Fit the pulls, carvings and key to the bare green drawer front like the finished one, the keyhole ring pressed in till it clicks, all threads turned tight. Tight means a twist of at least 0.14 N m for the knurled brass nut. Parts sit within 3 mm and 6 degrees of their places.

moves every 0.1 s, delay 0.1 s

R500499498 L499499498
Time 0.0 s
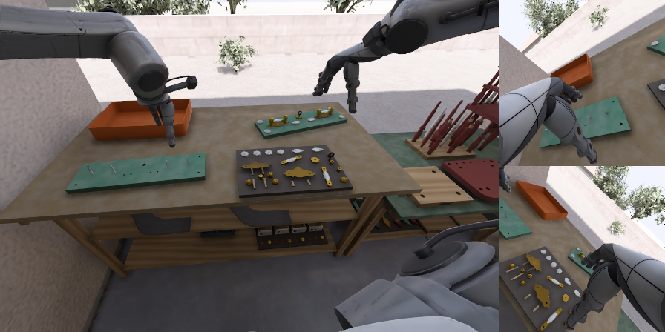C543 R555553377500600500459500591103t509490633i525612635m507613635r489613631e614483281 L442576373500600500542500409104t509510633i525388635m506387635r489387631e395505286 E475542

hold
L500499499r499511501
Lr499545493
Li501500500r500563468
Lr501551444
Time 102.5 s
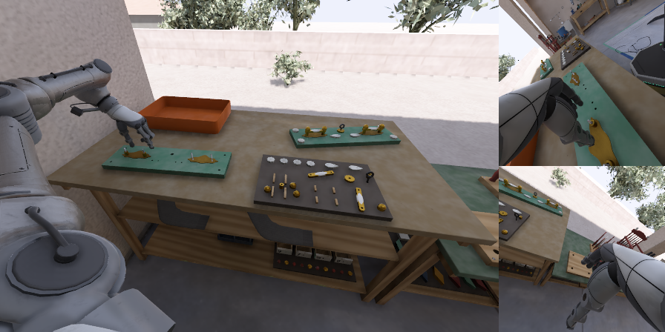C539 R652554270500600500549500587103t509490633i525612635m507613635r489613631e610485166 L396599408504600501401504512077t510501635i520396637m505419631r489457571e384536331 E529539

Lm502479501
hold
Lt500497501i501496499m500503501
L501493499t501493501i500499499m500509500
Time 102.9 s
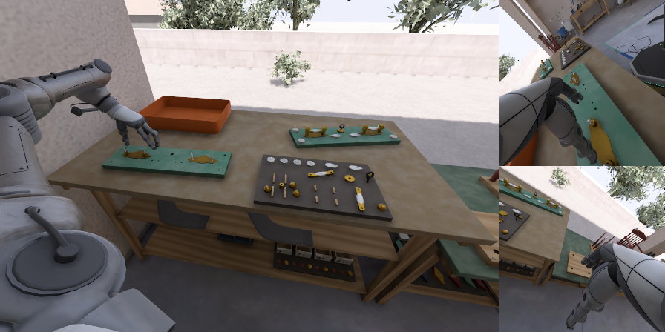C539 R652554270500600500549500587103t509490633i525612635m507613635r489613631e610485166 L396599408504600501401504512104t509510633i525392636m507388636r489457571e384536331 E529539

L502487498t502490501i500504500m500511500
L515484496t502490500i500508500m500510500
L532486494t502491500i500509500m500510500
L545490493500499500500t502491500i500509500m500511500
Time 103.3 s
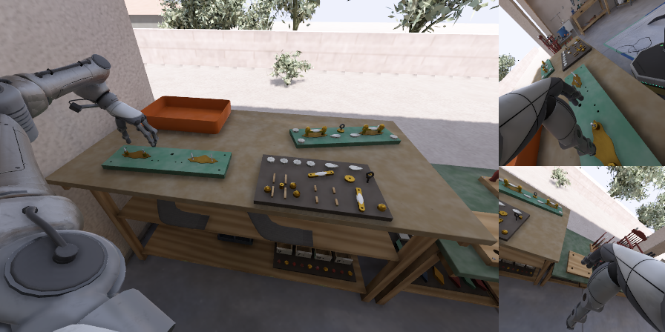C539 R652554270500600500549500587103t509490633i525612635m507613635r489613631e610485166 L400594407503600501401503512082t511498634i525398636m507402636r489457571e383533329 E529539

L552494492t502490500i500509500m500511500
L556497492500499500500t502490500i500509500m500511500e500491497
L556498492t502490500i500509500m500510500
L556498492t502490500i500509500m500510500
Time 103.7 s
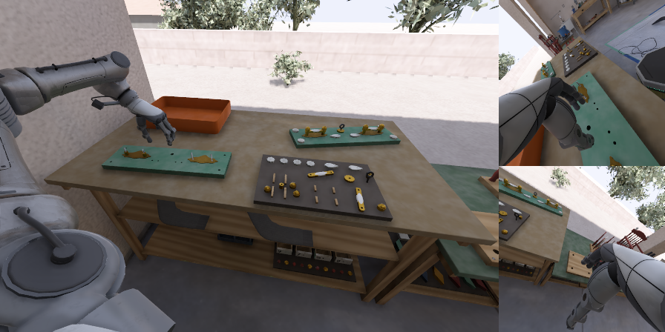C539 R652554270500600500549500587103t509490633i525612635m507613635r489613631e610485166 L422593405502600501401502510057t513486634i525410636m507417636r489457571e382529327 E529539

L556499492500499500500t502491500i500510499m500510499
L555499492t502491500i500510499m500506499
L555499492501499499500t502491500i500511500m500505500
L556499492501499499500t500501500i500501500m500501500
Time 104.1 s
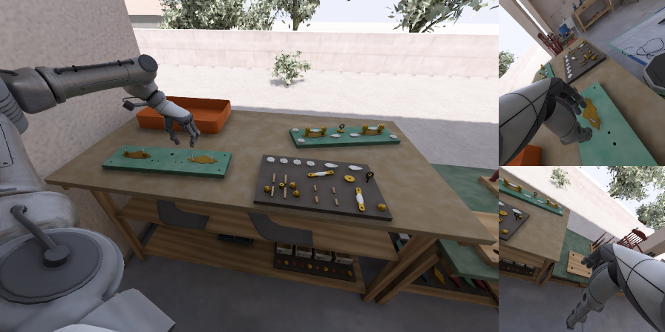C539 R652554270500600500549500587103t509490633i525612635m507613635r489613631e610485166 L446593402502600501400502509033t514474634i525423635m507427635r489457571e384531330 E529539

L555499491t500497499i500502499m500504499r500499499
L555499492500499499500t500499500i500503500m500501500r500500501e517504517
L555499492t501496500r500500501e520504519
L555499492500499500500t500497501i500504501m500500501e522505519
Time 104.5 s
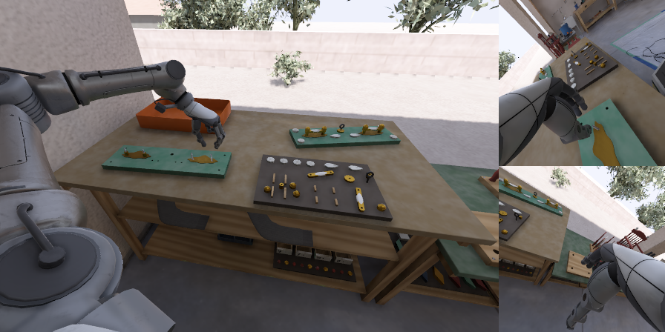C539 R652555270500600500549500587103t509490633i525612635m507613635r489613631e610485166 L469593399502600501400502508027t515471634i525427635m507430635r489457571e391532337 E529539

L554499492t500497500i500501500m500502500e524507520
L554498492501499500500t500501500i500502500m500501500e526506520
L555499492t500499500e529505520
L554499492500499500500i500501500m500499500e532505520
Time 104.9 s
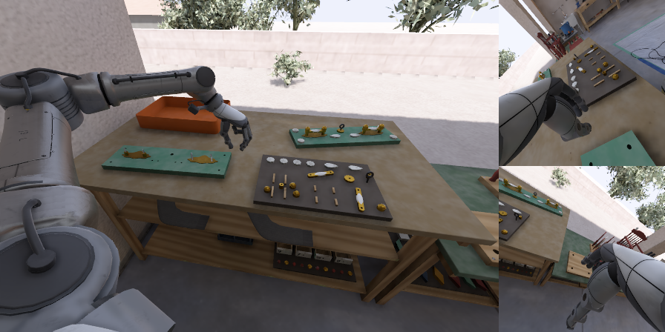C539 R652555270500600500549500587103t509490633i525612635m507613635r489613631e610485166 L493593396501600501400501506023t515469634i525430636m507431635r489457571e402535346 E529539

L554499492t500499500e535505520
L555499492500499499500e537505519
L555499492501498499500e538504517
L554499492
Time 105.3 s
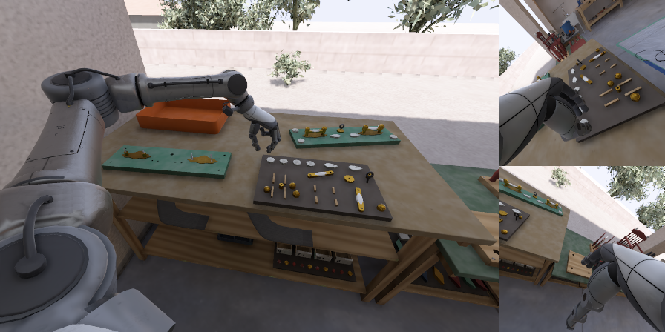C539 R652555270500600500549500587103t509490633i525612635m507613635r489613631e610485166 L517593393501600500400501505022t515468634i525431636m507430635r489457571e418536354 E529539

L553499492501499500500
L554499492
L554499493500499500500e548502510
L554500493e549500507
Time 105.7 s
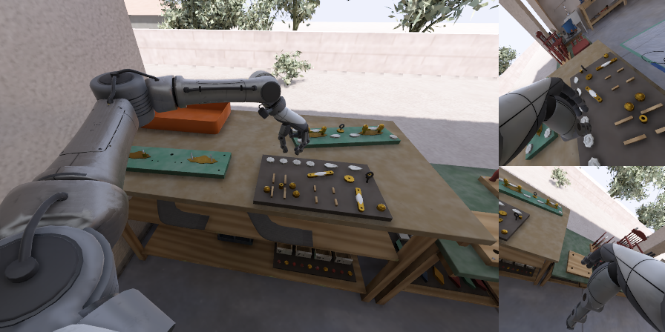C539 R652555270500600500549500587103t509490633i525612635m507613635r489613631e610485166 L540592389500600500400500504022t515468634i525431636m507430635r489457571e437538359 E529539

L554499493501499499500
L554499493
L554499493501499500500
L553499493501498500500
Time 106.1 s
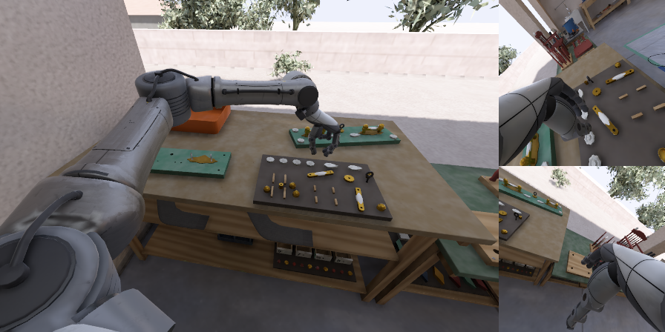C539 R652554270500600500549500587103t509490633i525612635m507613635r489613631e609485166 L564592386500600500400500503022t515468634i525431636m507430635r489457571e459539360 E529539

L553499493e556503493
L553500493e556502488
L553500493500499499500
L548501494
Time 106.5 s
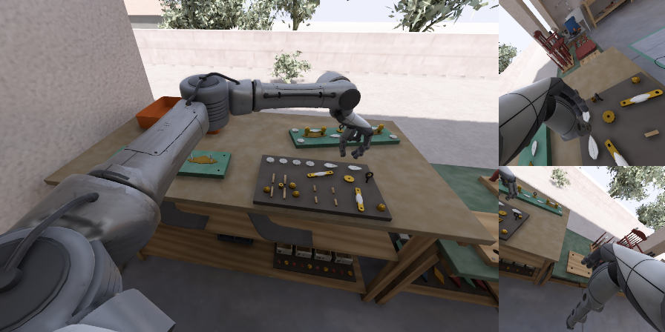C539 R652554270500600500549500587103t509490633i525612635m507613635r489613631e609485166 L588592383500600500400500501022t515468634i525431636m507430635r489457571e483539355 E529539

L540502495501499500500
L525506497
L509509499
L499508501
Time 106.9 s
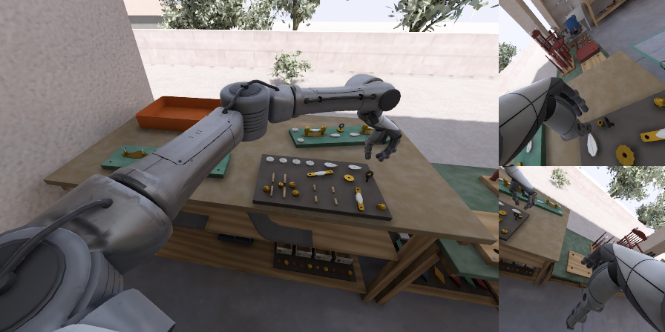C539 R651554270500600500549500587103t509490633i525612635m507613635r489613631e609485166 L602594381499600500400499500022t515468634i525431636m507430635r489457571e496542350 E529539

L497503501
hold
hold
hold
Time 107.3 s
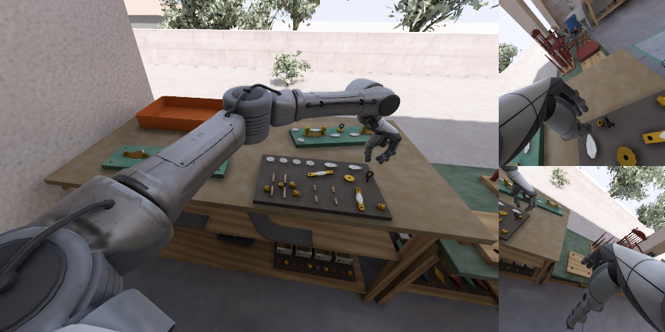C539 R651554270500600500549500587103t509490633i525612635m507613635r489613631e609485166 L603596382500600500400500500022t515468634i525431636m507430635r489457571e496543350 E529539

hold
L496500500
L496500500
hold
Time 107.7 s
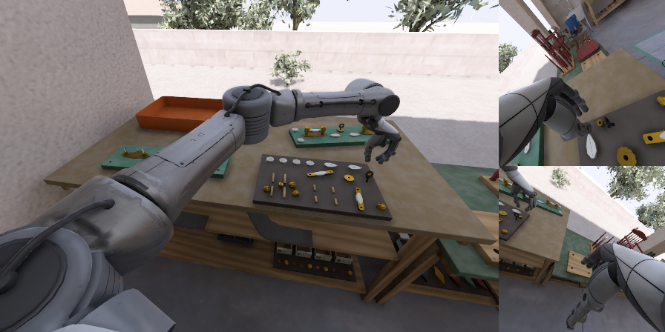C539 R651554270500600500549500587103t509490633i525612635m507613635r489613631e609485166 L602596382500600500400500500022t515468634i525431636m507430635r489457571e496543350 E529539

hold
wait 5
L498500496
L497503492
L497512490
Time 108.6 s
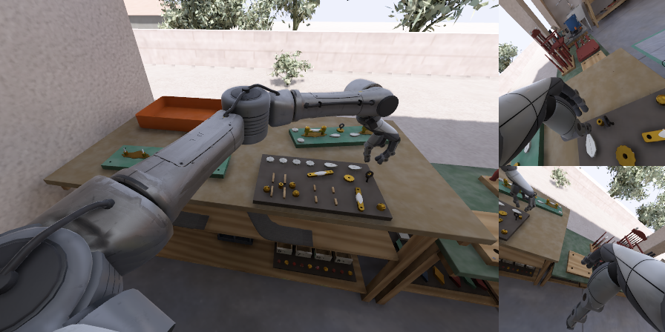C539 R651554270500600500549500587103t509490633i525612635m507613635r489613631e609485166 L602597381500600500400500500022t515468634i525431636m507430635r489457571e494543351 E529539

L498520491500500499500e499509502
L498523495
L499520498
L498517498
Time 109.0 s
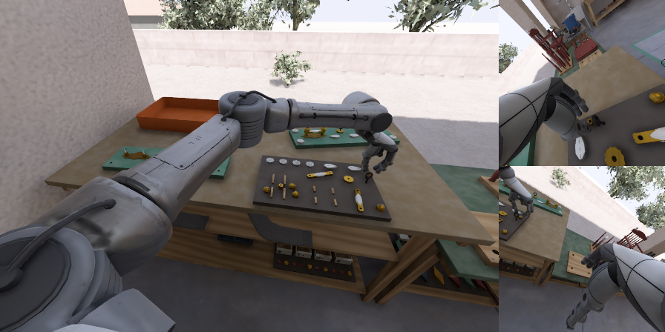C539 R651556270500600500549500587103t509490633i525612635m507613635r489613631e609485166 L601606378500600500400500500022t515468634i525431636m507430635r489457571e493549351 E529539

L499509499
L498504500
hold
L498500499
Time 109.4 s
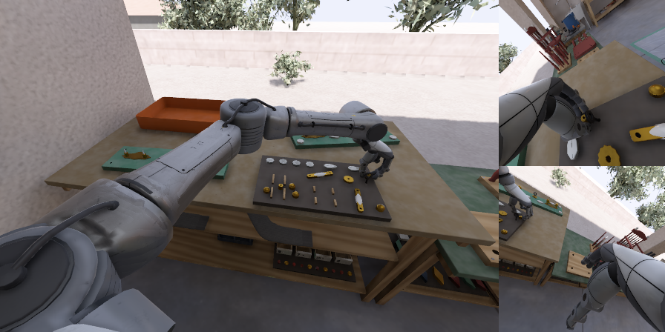C539 R651556270500600500549500587103t509490633i525612635m507613635r489613631e609485166 L602611378500600500400500500022t515468634i525431636m507430635r489457571e493550351 E529539

L499499499
hold
hold
Lt500498500i500503500m500502500
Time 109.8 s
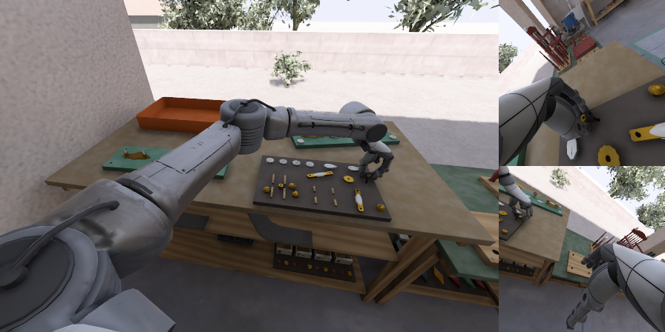C539 R651556270500600500549500587103t509490633i525612635m507613635r489613631e609485166 L602611378500600500400500500022t515468634i525431636m507430635r489457571e493551351 E529539

Lt501495500i500506500m500505500
Li500506500m500505500
Lt501495500i500506500m500505500
Lt501496500i500506500m500505500
